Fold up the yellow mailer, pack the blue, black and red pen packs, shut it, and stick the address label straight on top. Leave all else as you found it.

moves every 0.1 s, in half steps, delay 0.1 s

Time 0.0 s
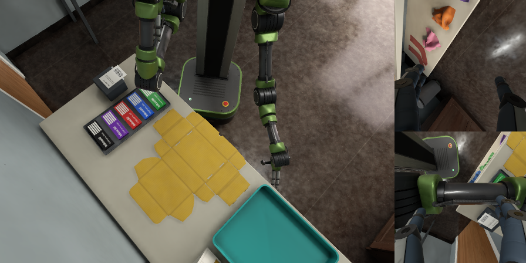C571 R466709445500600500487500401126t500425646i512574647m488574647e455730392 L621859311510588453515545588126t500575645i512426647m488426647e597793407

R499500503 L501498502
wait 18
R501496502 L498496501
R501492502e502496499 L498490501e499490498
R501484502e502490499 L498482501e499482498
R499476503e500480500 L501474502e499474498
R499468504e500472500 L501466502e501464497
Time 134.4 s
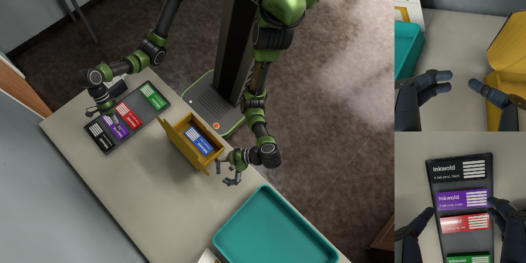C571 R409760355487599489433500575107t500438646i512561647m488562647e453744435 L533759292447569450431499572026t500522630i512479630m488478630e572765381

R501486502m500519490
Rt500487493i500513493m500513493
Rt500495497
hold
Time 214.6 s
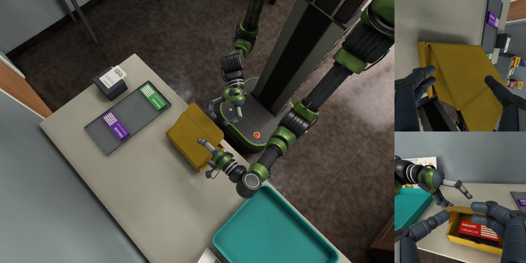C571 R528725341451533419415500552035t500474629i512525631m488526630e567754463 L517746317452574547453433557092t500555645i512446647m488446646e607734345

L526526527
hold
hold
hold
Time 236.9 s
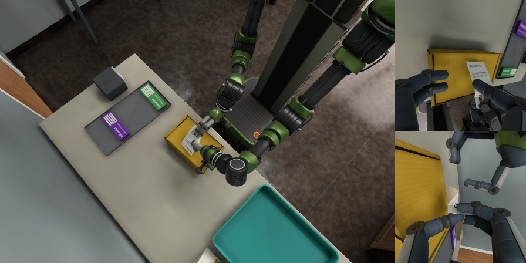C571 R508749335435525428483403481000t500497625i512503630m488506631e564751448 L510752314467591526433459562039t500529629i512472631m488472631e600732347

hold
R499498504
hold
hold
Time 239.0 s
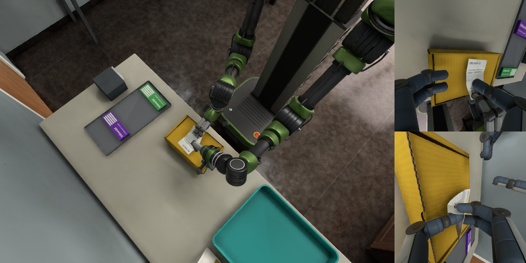C571 R509759338449554433467416457000t500497626i512503630m488506631e559749442 L511752314467591526433459562039t500529629i512472631m488472631e601732347

hold
R504498499500488500500
R508498498500478500500
R508498499500478500500t500509497m500480480
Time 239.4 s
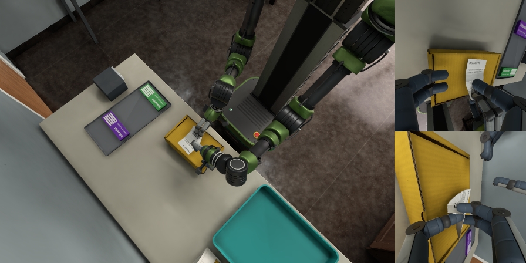C571 R509759338451554431469416456000t500497626i512503630m488506631e559749442 L511752314467591526433459562039t500529629i512472631m488472631e601732347

hold
hold
hold
hold
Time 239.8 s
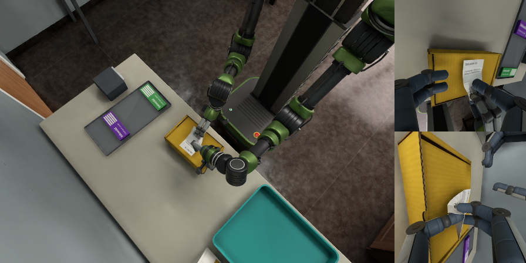C571 R510759337456554428472416454000t500497626i512503630m488506631e559749443 L511752314467591526433459562039t500529629i512472631m488472631e601732347

L476508523
L450516541
L430524556
L425528560
L440540549
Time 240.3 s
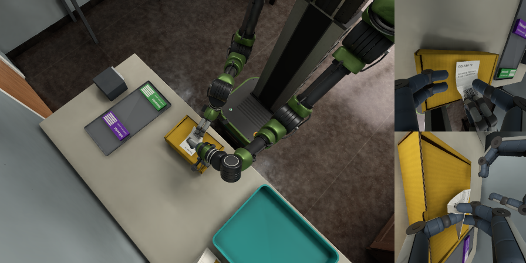C571 R510759337456554428472416454000t500497626i512503630m488506631e559749443 L505754318467591526433459562039t500529629i512472631m488472631e598731349

L462554533
Rm500479479 L483558518
L495550510
L499532504
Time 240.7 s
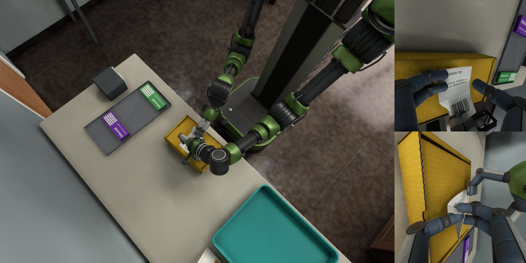C571 R510759338456554428472416454000t500497626i512503630m488506631e559749443 L497762324468591526433459562039t500529629i512472631m488472631e595730351

Li500499500
L501518504500502500500i500498501m500498501
R500500500 Li500497501
Lm500497502
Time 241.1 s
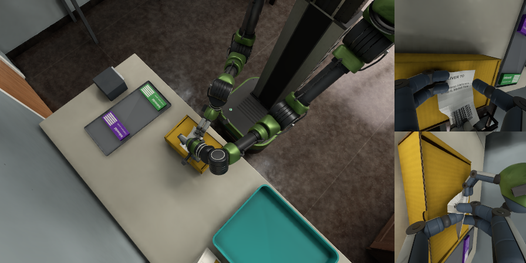C571 R510759338456554428472416454000t500497627i512503630m488506631e559749443 L497764325468591524433460562037t500529629i512475629m488474629e595730352

Li500496502m500496503
Rt500504498i500494496m500488490
Rt500501500i500499500m500499500 Li500495503m500495503
Rt500498500i500502500m500501500
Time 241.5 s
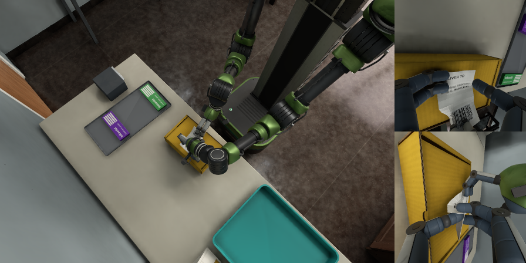C571 R510759338456554428472416454000t500497627i512503630m488506631e559749443 L497764325468592524433461563037t500529629i512474629m488474629e594730352

Rt500497500i500503500m500503500 Li500495503m500495504
Rt500496500i500504499m500504499 Li500494503m500494504
Rt500491501i500510499m500508499 Li500494503
Rt500480502i500520499m500515500
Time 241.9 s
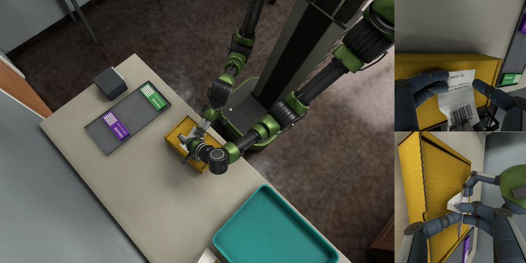C571 R510759337456554428472416454000t500494627i512506631m488509631e559749443 L496764325468592524433461563038t500529629i512474630m488474630e594730352

Rt500473501i500521500m500517500 Lm500494503
Rt500474500i500515500
Rt500481499 Li500495502
Ri500502500
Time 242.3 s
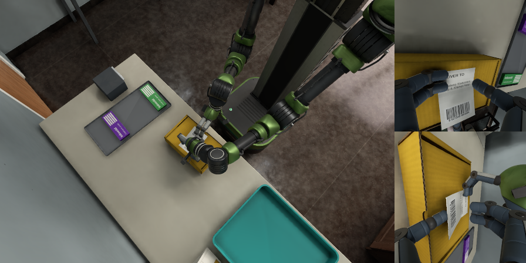C571 R510759338456554428472416454040t500469629i512526630m488525631e559749443 L496764325469592524433461563039t500529629i512473631m488473631e594730352

Rt500494500 L503516501
Rt500495500
Rt500497501
R502500512495498504500t500498501 Li500495502
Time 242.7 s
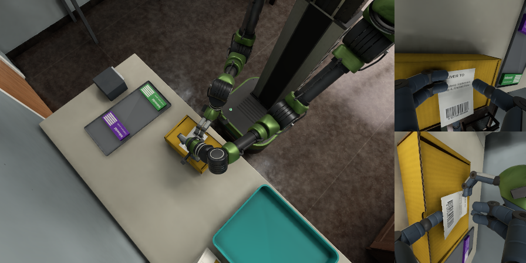C571 R510759337456554428472416454046t500464628i512528630m488528630e559749443 L496764325469592524433461563039t500529629i512472631m488473631e594730352

R505496530487498511500t500499501
R510492556474500517500t500501501 L501518502499500496500
R512488582467500521500t500502500 L501520504487500487500
R504480602467506521500t500502500 L499522504477500476500
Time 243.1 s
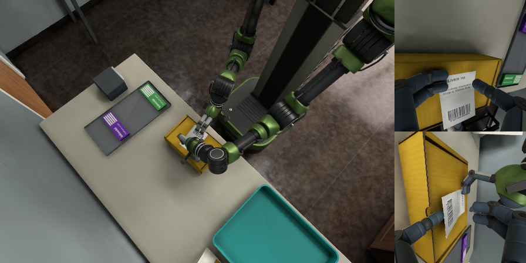C571 R511758342454545424477411461045t500465630i512528630m488528630e561751448 L496764325470593523432462563039t500529629i512473631m488473631e594730352

R488466613475518519500t500504500 L499524504473500469500
R470458615485528511500t500505500 L499524504470498466500
R455454615492532507500 L501524502469498464500i500495502
R442456611497526503500 L511522509473498469500m500494503
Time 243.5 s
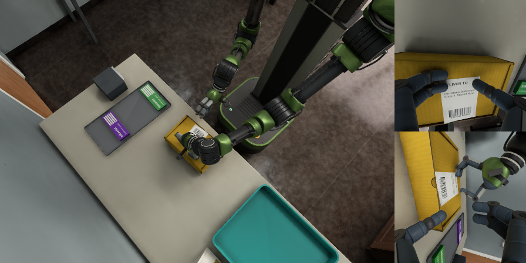C571 R508752359443531423482405475041t500469630i512528630m488528630e568754468 L496766325486599508427484567039t500529629i512472631m488473630e589728354

R427458606500518500500 L524520522
R417460601 L540516538m500494504
R412462598503504497500 L551516548
R427468580 L555516554t500501501
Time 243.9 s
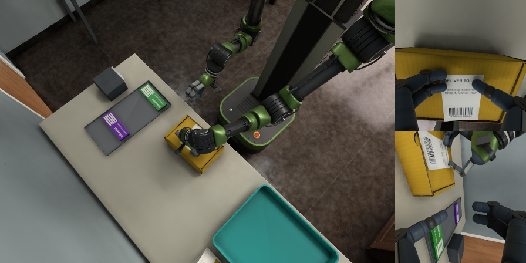C571 R496746376436530429480405478040t500471630i512528630m488528630e572754473 L499767328497600498426499567040t500528629i512470631m488471631e587727357

R452478551 L556516555
L553518554t500502501i500498501
L555518554i500499501
L546510546m500497503
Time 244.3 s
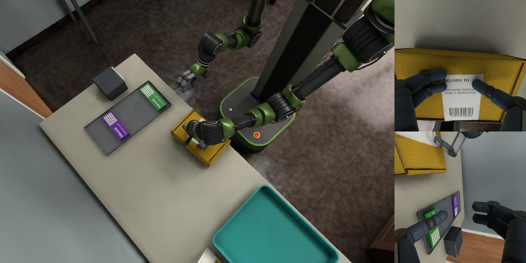C571 R488743384437532429479405477040t500471630i512528630m488528630e571754472 L506767336497600497426499567041t500528629i512470631m488471631e594735363

L533496531t500502502i500500501
R502498499 L520490517t500502502
L511490507i500501501
Lt500500499i500498500m500500501
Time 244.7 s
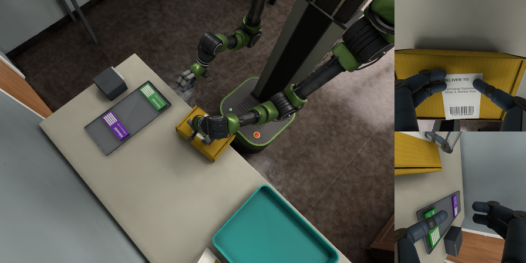C571 R488743384436532430479405477040t500471630i512528630m488528630e571754472 L511766340497600498426499567043t500530630i512469632m488470633e598739366

Lt500493497i500502499m500506497
L503496501t500488494i500506497m500511494
Lt500484492i500511496m500514493
Lt500505502i500501500m500498500
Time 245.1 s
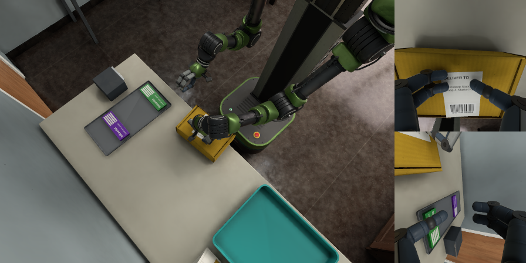C571 R488743384436532430479405477040t500471630i512528630m488528630e571754472 L511765341497600498426499567030t500522626i512473630m488476629e598739366

hold
hold
Li500498500
R502500499
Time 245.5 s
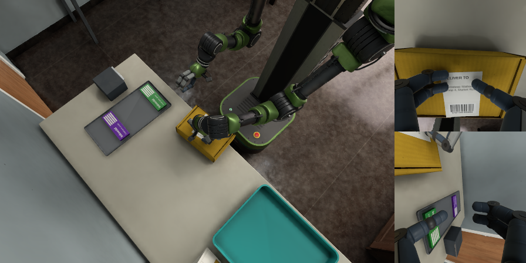C571 R488743384436532430479405477040t500471630i512528630m488528630e571754472 L511765341497600498426499567039t500528629i512473631m488473630e598739366

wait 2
L519458488508500510500
L539422472516502518500
L567406449520502523500
L589416431519502521500
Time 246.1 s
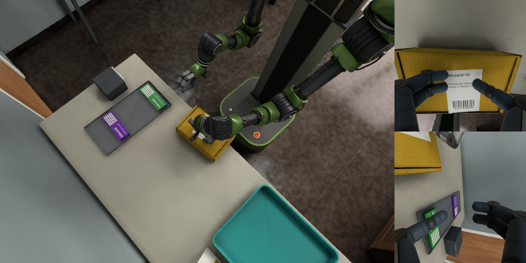C571 R488743384436532430479405477040t500471630i512528630m488528630e571754472 L513761339493600501426494567039t500529630i512472630m488472630e600739365

L602432419519500519500
L604442418516500516500
L577460439512500511500
L546478466
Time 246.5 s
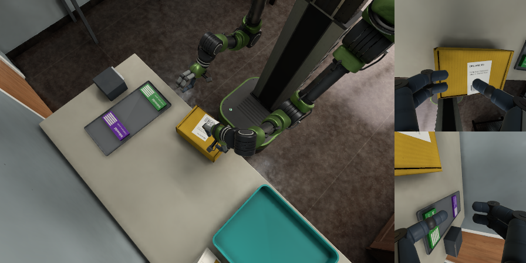C571 R488743384436532430479405477040t500471630i512528630m488528630e571754472 L527748328482598512428479566039t500529630i512472630m488472630e607741358

hold
L506496498
hold
hold
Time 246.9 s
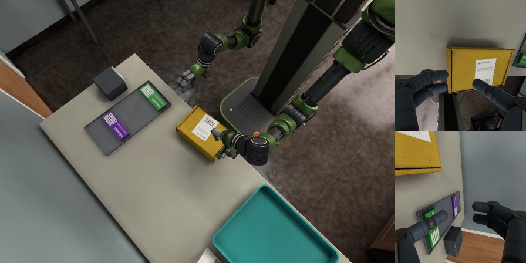C571 R488743384436532430479405477040t500471630i512528630m488528630e571754472 L532746324479597514429475566039t500529630i512472630m488472630e610741355

L476516529494496494500
L449534557489490487500
L427550580483486480500
R501500504 L417554588481484479500
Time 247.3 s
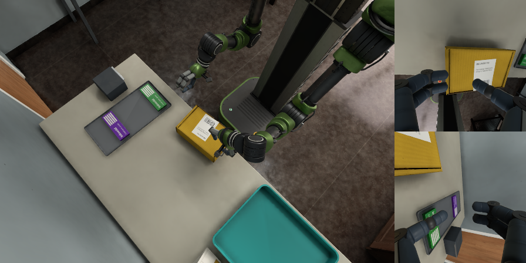C571 R488743384436532430479405477040t500471630i512528630m488528630e571754472 L529748327482598512427478565039t500529630i512472630m488472630e608741358

L416556590480484477500
L420556585481484479500
L444558562
L469560535
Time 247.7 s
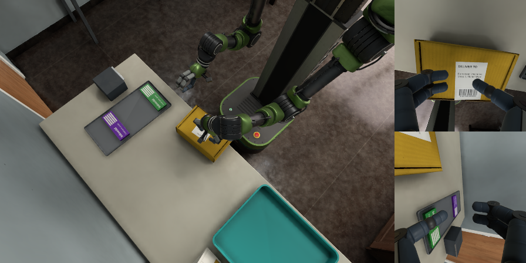C571 R488743384436532430479405477040t500471630i512528630m488528630e571754472 L516757340494600501420495559039t500529630i512472630m488472630e601740366

L490552514
L499542504
L503526501
L503512501500500500500
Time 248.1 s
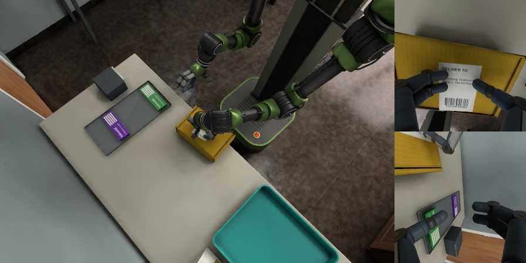C571 R488743384436532430479405477040t500471630i512528630m488528630e571754472 L512766344497600498418499557039t500529630i512472630m488472630e601741369

hold
hold
hold
L502504499501500502500
L502504499504500505500
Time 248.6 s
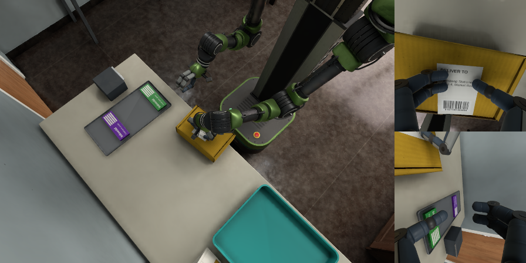C571 R488743384436532430479405477040t500471630i512528630m488528630e571754472 L512767344497600498418499557039t500528629i512472630m488472630e602741369

L503504495504502505500
L501504491503506503500t500502501
L499504485
L499504484500508500500t500501501i500499501m500499501
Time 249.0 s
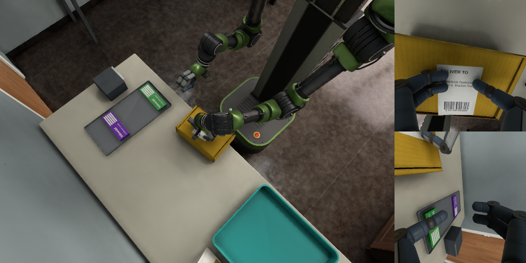C571 R488743384436532430479405477040t500471630i512528630m488528630e571754472 L512767344495600500419496559039t500529629i512473630m488473630e602742369

L498504482500508500500
L499504484500508500500
L501504483500508500500i500499502m500498502
L501504483500508500500i500498502
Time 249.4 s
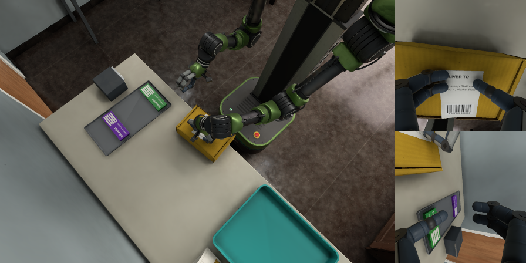C571 R488743384436532430479405477040t500471630i512528630m488528630e571754472 L511767341494600500422495562039t500530630i512473630m488473630e601741367

hold
hold
hold
Lt500499500i500497502m500497502
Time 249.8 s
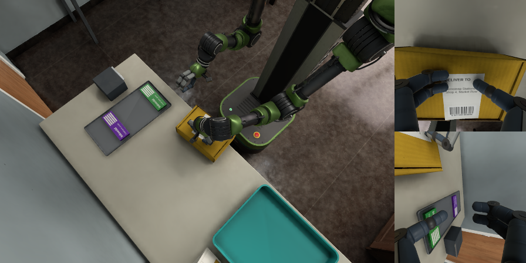C571 R488743384436532430479405477040t500471630i512528630m488528630e571754472 L511767340494600500423496564039t500530630i512473630m488473630e600740366

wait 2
R532518502504498499500 Lt500499500
R563538507505496496500 Li500496502
R589556509508494493500 Lt500499500m500496502
R596564505508494493500
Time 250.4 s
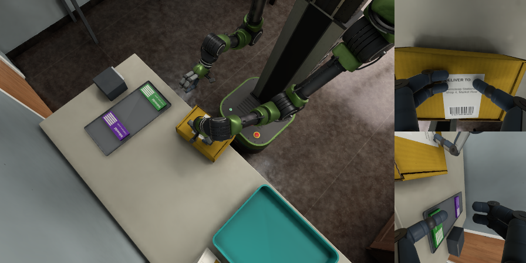C571 R494746385438534429478406475040t500471630i512528630m488528630e573754475 L511767340495600500423496564039t500529630i512473630m488473630e600740366

R587570489511494490500
R575578472515496487500
R560582451518498484500 Li500495502m500496503
R546584441520498483500
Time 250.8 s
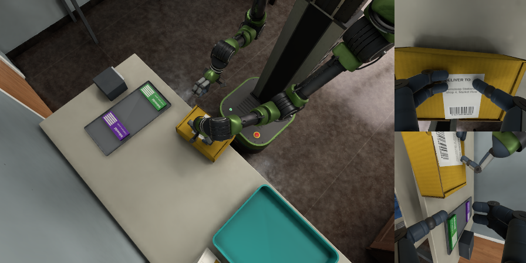C571 R507758383441541430473409468040t500471630i512528630m488528630e578753483 L511767340495600500423496564039t500529630i512473630m488473630e600740366

R523572442 Lm500495503
R502558447508498493500 L503506495
R486538458 L499506490
R481522466 L493506483
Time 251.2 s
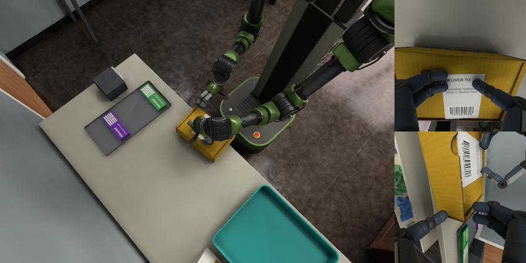C571 R511770374445550433468413461040t500471630i512528630m488528630e573754478 L511767340495600500423496564039t500529630i512472630m488473630e600740366

R474508464 L481506473
R468504460 L471506461i500498502
R461500452 L463506451
R456500447t500501500 L457506447i500500501
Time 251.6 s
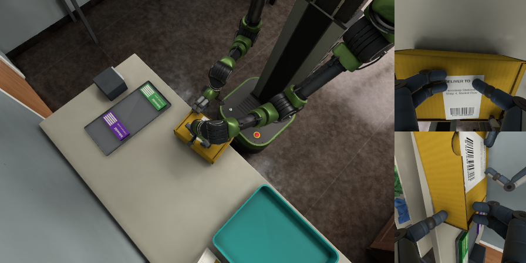C571 R506772368445550433468414461040t500471630i512528630m488528630e570754472 L508766336495600500423496564040t500528630i512470631m488472631e597737364

R458498448 L459506446
R462498454 L463506451i500500501m500496502
R472498465 L473506462i500500501
R480498477 L481506475i500501501
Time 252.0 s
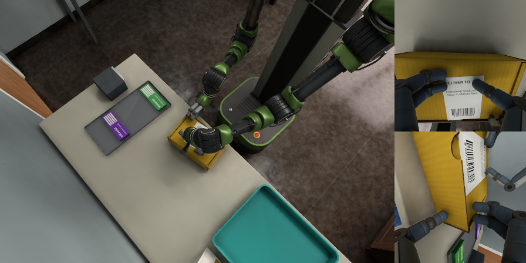C571 R500772360445550433468414461039t500471630i512528630m488528630e566754463 L501766327495600500423496564040t500528630i512471631m488472631e591731359

hold
Lm500497502
hold
L501506497i500500501
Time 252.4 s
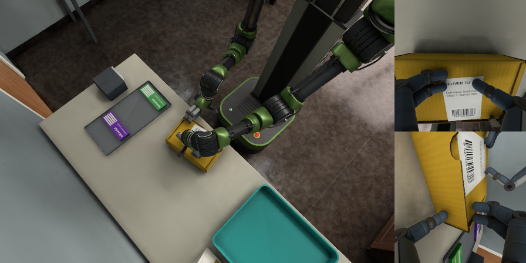C571 R498771358445550433468414461040t500471630i512528630m488528630e564753460 L499766325495600500423496564040t500528630i512472631m488471630e589729357

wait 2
R492500507498494501500 L505506509500492500500m500498503
R482500516499486503500 L510506518500484500500
R482504516 L513506527500478500500
R487508511499492503500 L516506530500476500500i500499500m500499502
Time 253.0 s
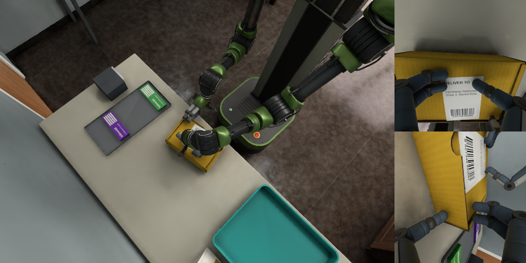C571 R496772359448550431470413460039t500471630i512528630m488528630e564753461 L500766326495600499420497560040t500528630i512472631m488471631e589729358

R495508504t500499500 L515508527500480500500
L514512525
L519514532m500500502
Rm500497500 L526514546m500501502
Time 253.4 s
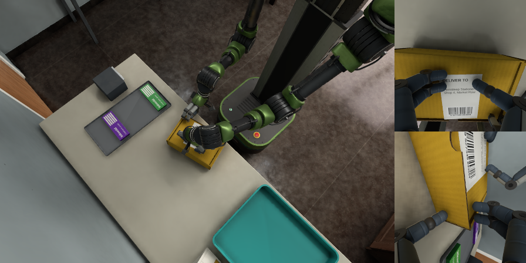C571 R495772360449549430472413460042t500470629i512528630m488530631e564753462 L502766329495600498415497552041t500528630i512470631m488470631e592733361

Rt500502500i500499500m500498500 L535514562i500503499
Rt500505499i500497499m500497499 L540514571m500501502
Rt500505499 L541514573i500508499m500502502
L535514570i500512499
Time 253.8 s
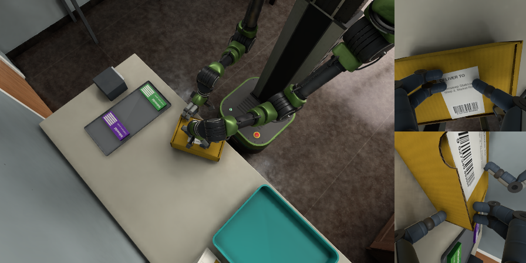C571 R495773362449550430471413459042t500469629i512528630m488528630e564754462 L506766336495600497415498552045t500528630i512462631m488471631e596737365

L528514560i500517498m500502501
Ri500497500 L520516548i500522497
L512516536i500527496m500501500
Li500531495
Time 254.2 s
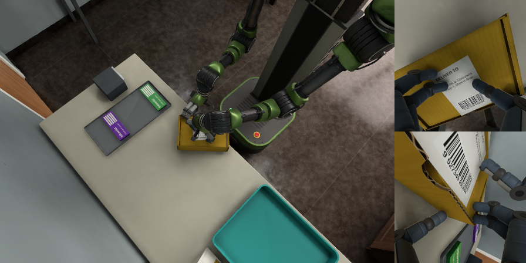C571 R494773362449550430472414458042t500469628i512528630m488527630e564754462 L511766343496600496415499553048t500528630i512454632m488473632e601741369

Li500534493m500500499
Li500537492m500499499
Li500540490
Li500542489
L500514513i500544487
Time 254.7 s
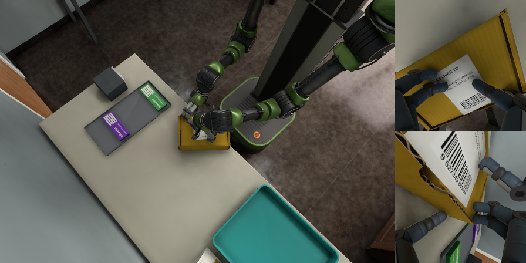C571 R494773362449550430473414458042t500469628i512528630m488527630e564754462 L512766343497600496415499553047t500528630i512455632m488473631e602741370

L503512503i500544486
L504510494i500543485
L506508485i500540484
R508496485 L505504484i500536484
